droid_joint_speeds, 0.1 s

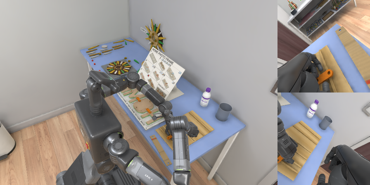R joints 95 74 -62 127 80 -88 48, 403 -292 206, 0 0 -100, 100 7 0, 16, tips 17 25 106, 17 69 107, 6 44 74, -10 40 66, -22 40 59. L joints 95 5 -103 83 104 -41 -17, 427 -159 12, 0 0 -100, -2 100 0, 18, tips 17 -24 107, 17 -69 108, 6 -44 74, -10 -40 66, -22 -39 60. Torso joints 275. Base. Camera -142 -688 1068, 39 65 -66, 86 -51 0

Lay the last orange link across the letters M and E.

[0.00, 0.00, 0.00, 0.00, 0.00, 0.00, 0.00, 0.83, 0.000, 0.000, 0.000, 0.000, 0.000, 0.000, 0.000, 0.000, 0.000, 0.000, 0.000, 0.000, 0.000, 0.000, 0.000, 0.00, 0.00, 0.00, 0.00, 0.00, 0.00, 0.00, 0.83, 0.000, -0.010, 0.000, 0.000, 0.015, 0.000, 0.000, 0.000, 0.000, 0.000, 0.000, 0.000, 0.000, 0.000, 0.000, 0.000, 0.000, 0.000, 0.00]
